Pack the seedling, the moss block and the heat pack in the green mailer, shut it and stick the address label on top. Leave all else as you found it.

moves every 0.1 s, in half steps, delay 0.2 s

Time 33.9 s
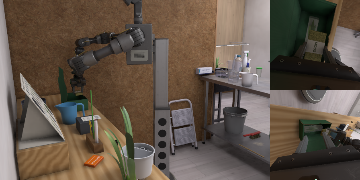C514 R385594808512583445568453443050e434522865 L387623754483591537591500541054e415553670

hold
hold
L492522497
L483546493
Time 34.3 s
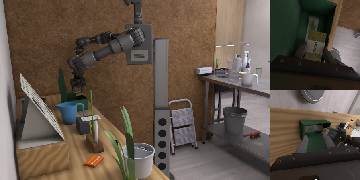C514 R385594808512583445566452443050e434522865 L387624753483591537591500541054e416553669

L479562491
L477566490
L485560494
L493550495
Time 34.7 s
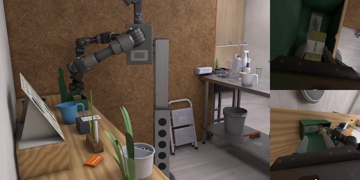C514 R385594808512583445567452443050e434522865 L383636752484591537591500541054e418558671

L498538498
L500526500
L500512500
L500504498500500500515
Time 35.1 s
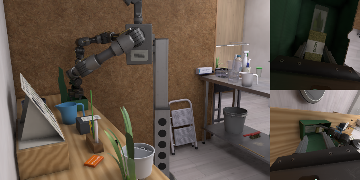C514 R385594808512583445567452443050e434522865 L381644751483591537591500541054e420562673

hold
hold
hold
hold
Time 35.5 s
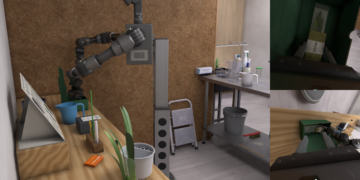C514 R385594808512583445567452443050e434522865 L381645751483591537591500541068e420562673

hold
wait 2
R503500492499508496500 L500476500
R509500483500516490500 L502450500
R512500476498524486500 L508432503
